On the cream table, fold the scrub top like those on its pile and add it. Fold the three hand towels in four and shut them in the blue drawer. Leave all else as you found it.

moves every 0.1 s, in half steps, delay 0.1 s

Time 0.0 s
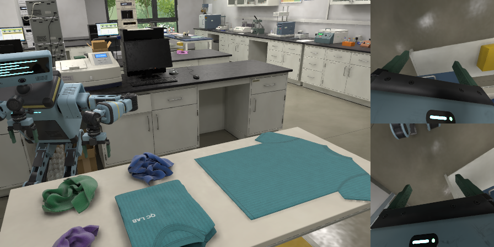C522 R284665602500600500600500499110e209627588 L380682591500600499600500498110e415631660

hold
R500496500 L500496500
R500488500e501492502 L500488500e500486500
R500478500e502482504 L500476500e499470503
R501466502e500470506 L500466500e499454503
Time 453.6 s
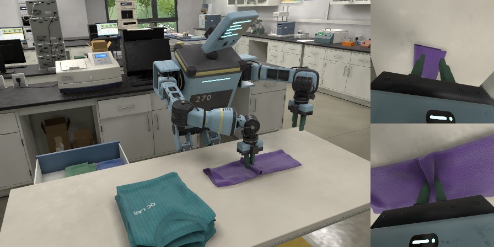C522 R570680547500600500593500537015e494613558 L631641569500600500538500408036e660596640

hold
R498510501501500502495
hold
R498508501500500500495
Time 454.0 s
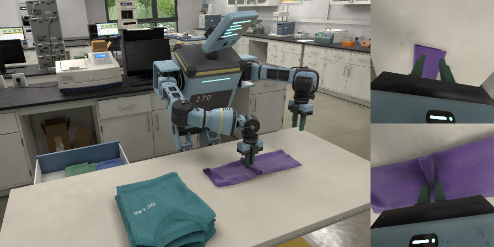C522 R570680547500600500593500538012e494613558 L632641569500600500538500408036e660596640

hold
hold
hold
R498510501503500501496
hold
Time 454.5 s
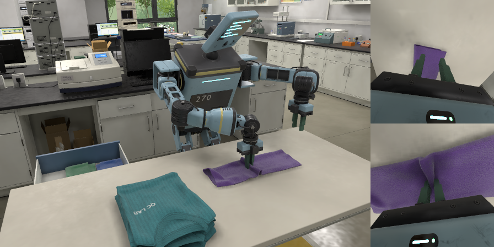C522 R570680547500600499593500538011e493613558 L632641569500600500538500408036e660596640

hold
R498508501500500500500
hold
hold
R498476501 L496498502
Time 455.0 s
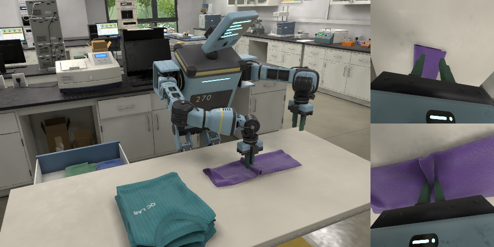C522 R570680547501600500593500538011e493613558 L632641569500600500538500408036e660596640

R498444501 L493494503
R500422500 L491490504
R498420501e496452491 L489492505
R500422500 L489494505
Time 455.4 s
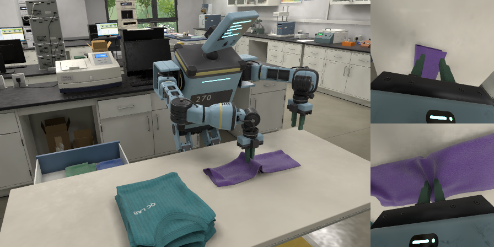C522 R569670547500600500593500538011e492609557 L630639570500600500538500408036e660596640

R500424500 L489494505
R498428501 L482492508496494506500
R497432499 L475494513491486510500
R498434501 L473494513490482513500
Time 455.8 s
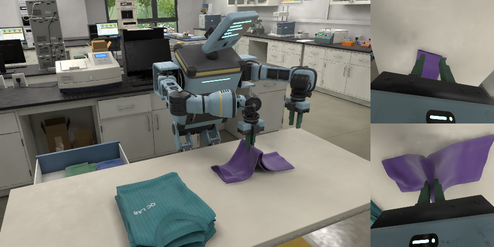C522 R569653547500600500593500538011e492600556 L627638571499600499540499408036e660595641

R500432500 L473494513488482514500
R500434500 L471494514488482514500
R500434500e503460503 L471494514490482513500
R498434501 L473492513489482511500
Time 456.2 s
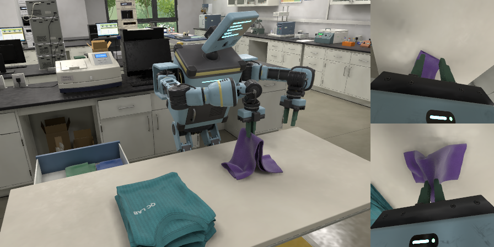C522 R569639547500600500593500538011e492593556 L621636574490599489552496415036e663597646

R498434501 L473492513489482511500
R500434500 L471494514488482514500
R499438498500496500500 L472494511490484513500
R497458497500484500500 L480496508493488509500
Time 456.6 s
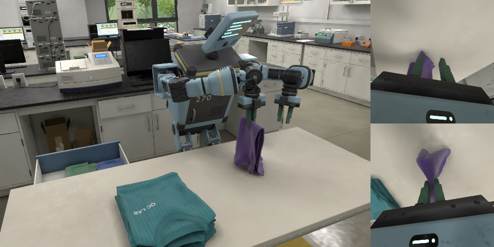C522 R569624547500600500593500538011e493585556 L615635577484596479564494423036e666599651

R493482494498472501500 L488500507496492506500
R492492492498468501500 L490502506495494504500
R491492493500466500500 L489500505497494503500
R491492495500464500500e491490499 L489500505497494503500
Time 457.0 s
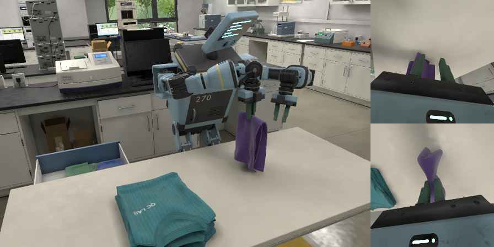C522 R568618546500600500585500553011e493582557 L612634579480594474569494428036e667600654

R491492495500464500500e492480501 L489500505497496503500e503496507
R493490494500466500492e488474503 L492500506497496503500
R493490494500466500500 L492498506495494504500
R491492495500466500497 L490500506496494506500
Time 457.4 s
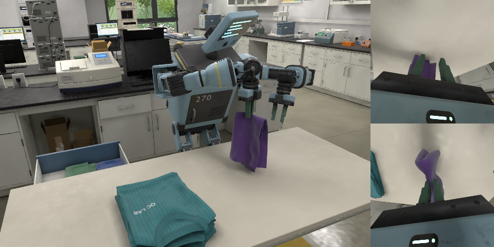C522 R566616545500600500567500574008e491578557 L609634580479593471572494431036e667599655

R491492493500464500500 L490500506498494505500
R491492493498464501500 L490500506497494503500
R493492494498464501500 L489500505497496503500
R493490494500464500500 L491500504497496503500
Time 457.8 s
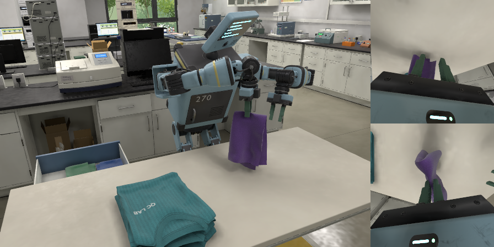C522 R564615544500600500546500589008e490578557 L607634581477592467576495435036e668600657

R493490494500464500500 L490502506495494504500
R491492495500464500500e489492500 L490500506495494504500
R491492495500464500500e489486500 L490500506497494503500
R491490495500464500500e489480505 L491500504497494503500
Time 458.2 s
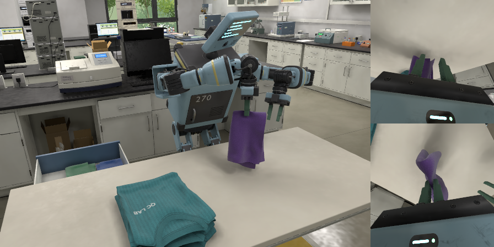C522 R563613542500600500521500598008e489577557 L605634582476590464578496438036e668601659

R492490492498464501500e493484503 L491500504497494503500
R492490492497464499500e496492500 L490500506497496503500
R491492495500464500500e491500499 L490500506497496503500
R491490495500464500500e496496500 L490498506495494504500
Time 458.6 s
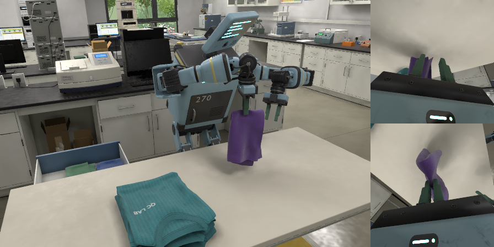C522 R561611541500600500494500600007e487575557 L603635584476589461581496441036e669601660

R493494494500464500500 L490500506496494506500
R493490494500464500500 L491500504498494505500
R491492493500464500500 L492502506497494503500
R491492493500464500500e490490502 L490500506497494503500
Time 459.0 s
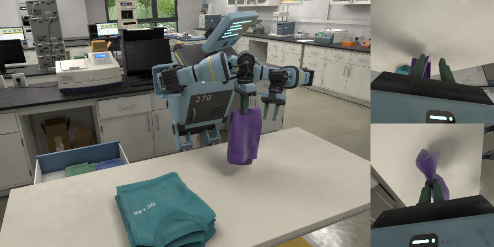C522 R559609540500600500469500595007e486574557 L601634585474587457584498445036e669602661

R493492494498464501500e492476506 L490500506497494503500
R493488494498462501500 L489500505495496504500
R491490495500462500500 L490500506495496504500
R491492495500464500500 L490500506497494503500
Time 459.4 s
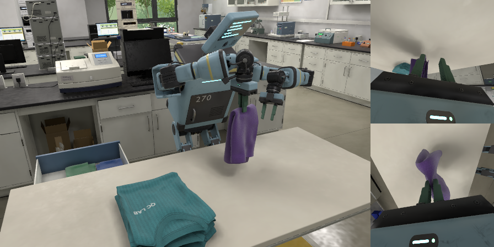C522 R557607538500600500444500583007e485571558 L598634586474585454586498449036e669602662

R493492494499464498500 L491500504497494503500
R493490494499464498500 L489500505497494503500
R493492494500466500500 L492500506497494503500
R494494496500480500500
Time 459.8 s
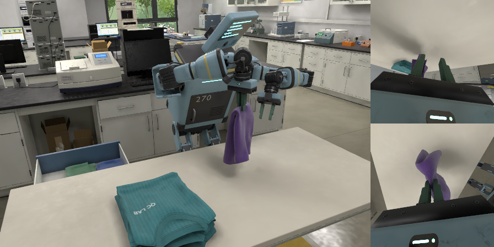C522 R556605537500600500424500565007e484572557 L596634587474583450588499453036e669603663

R497498499500492500500 L498500501
hold
hold
hold
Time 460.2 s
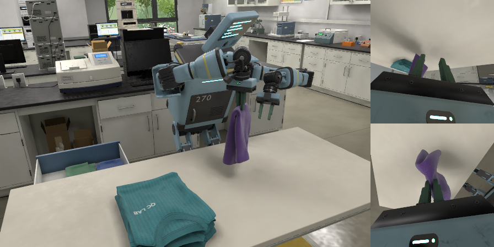C522 R555604537500600500419500558007e483572557 L596634587474582449589500454036e669603663

hold
hold
hold
hold
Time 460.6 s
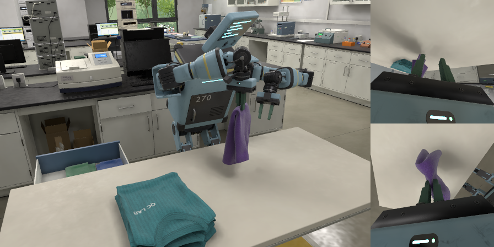C522 R555604537500600500419500559007e483572557 L596634587474582449589500454036e669603663

hold
hold
hold
hold
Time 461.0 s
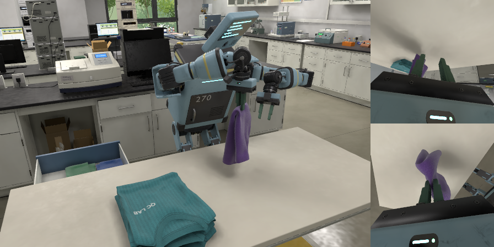C522 R555605537500600500419500559007e483572557 L596634587474582449589500454036e669603663

hold
hold
hold
hold
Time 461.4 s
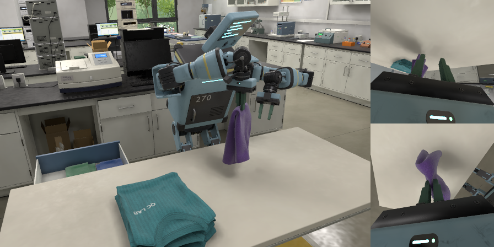C522 R555604537500600500419500559007e483572557 L596634587474582449589500454036e669603663

hold
hold
hold
hold
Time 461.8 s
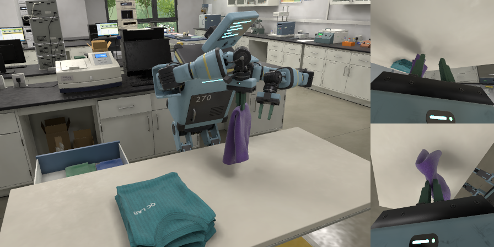C522 R555604537500600500419500559007e483572557 L596634587474582449589500454036e669603663

hold
hold
hold
hold
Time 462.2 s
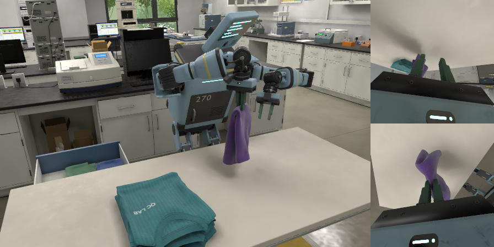C522 R555604537500600500419500559007e483572557 L596634587474582449589500454036e669603663

hold
hold
hold
hold
hold
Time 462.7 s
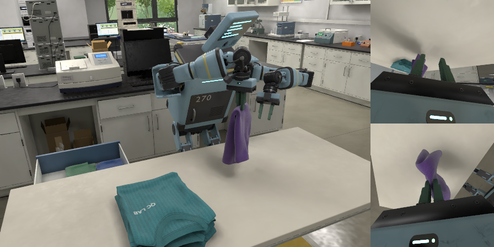C522 R555604537500600500419500559007e483572557 L596634587474582449589500454036e669603663

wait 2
B499497497
B497494494
B496490491
B495486488
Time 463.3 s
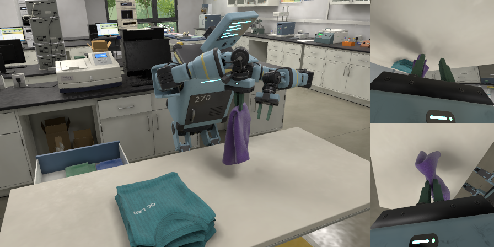C522 R552605536500600500420500559007e481572558 L593634587473582450588500453036e668603661

B493482484
B492479482
B491476480
B490474477
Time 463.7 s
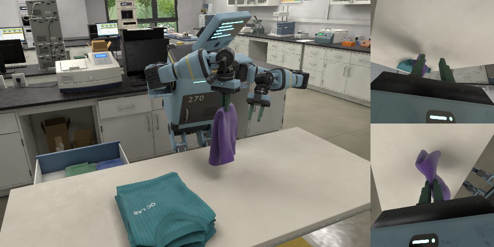C522 R536605535500600500423500563007e468572559 L580634583471582451586500448036e659603655

B489472474
B489470473
B488467471
B487465470
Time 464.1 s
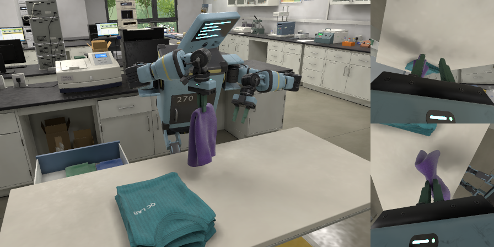C522 R511604534500600500427500569008e446572564 L559634579467582454581500442036e644603645

B486464468
B485463467
R500500500500502500500 B485462466
B485461467
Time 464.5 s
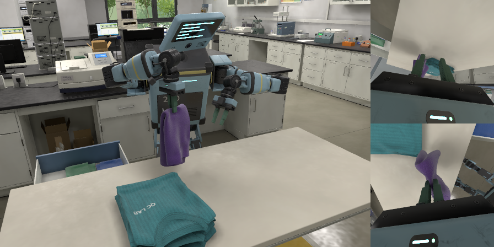C522 R481605536500600500434500575008e419572572 L532634576463582457575500434036e624603633

B485461466
B485462466
R501498502 B485463467
B485463468
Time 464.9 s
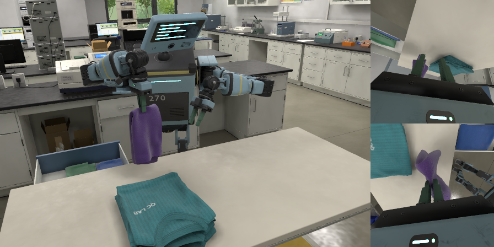C522 R448605542501600500443500582008e391572583 L504634576458582461568500427036e601603623

B486464469
B487466470
B488468471
B489470473
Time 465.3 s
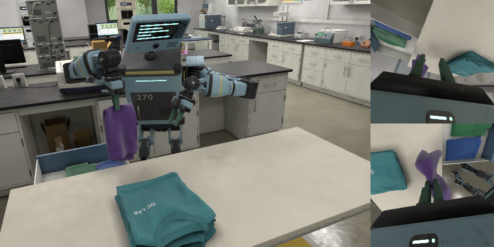C522 R420605550501600500451500587008e366572597 L478634579455582465561500421036e579603617

B489472475
B490475478
B492478481
B493481484
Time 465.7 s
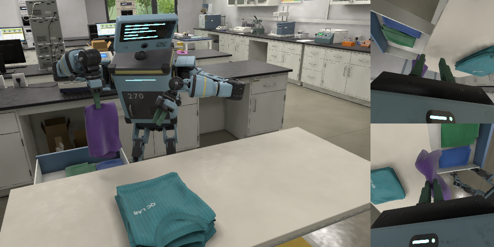C522 R398604558501600500457500590007e348572609 L459634582453582469555500416036e561603613

R501500497501502502500 B494484486
B495488489
B497491492
B498494495
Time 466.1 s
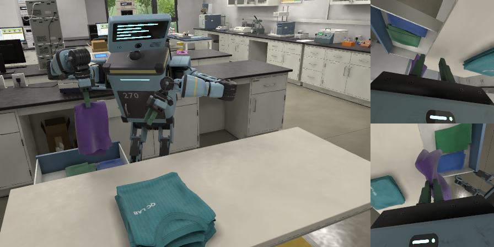C522 R387604563500600500461500592007e338572616 L448634585451582470552500414036e551603611

L502500499
R502500499
hold
hold
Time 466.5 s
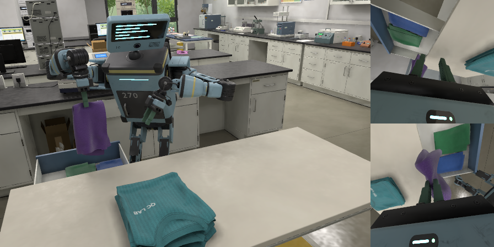C522 R386605563500600500461500592007e336572618 L447634585451582471551500414036e549603611

hold
hold
hold
hold
